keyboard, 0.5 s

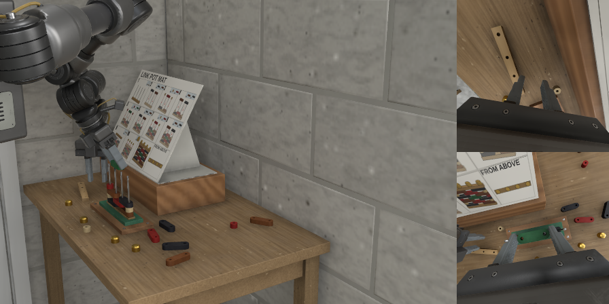R -302 427 1475, 40 88 25, 53 0 -85, 64. L -402 533 1660, 0 100 0, 99 0 -13, 34. Camera 589, 0 26 96, 100 1 0

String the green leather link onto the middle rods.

R> f11 e1 x11
